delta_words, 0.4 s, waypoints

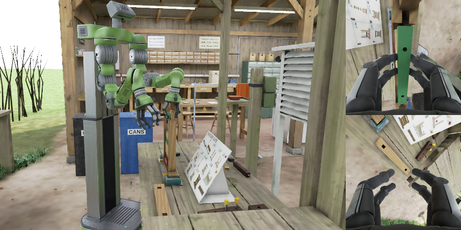R -105 286 1310, 32 91 -25, 78 -40 -48, 36, tips 19 -26 146, 18 27 147, -18 27 147, -18 -27 147. L -14 308 1642, -16 99 -3, -98 -16 -14, 18, tips 18 16 146, 18 -18 146, -18 -18 146, -18 16 145. Base. Camera 1364, 0 18 98, 100 -1 0

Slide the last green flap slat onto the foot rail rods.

R right 0 close 1t500501500i500500500m500499500r500500500 L down 27 away 2 tipnear 2 close 15t500475487i500541474m500538478r500466482 B500500500
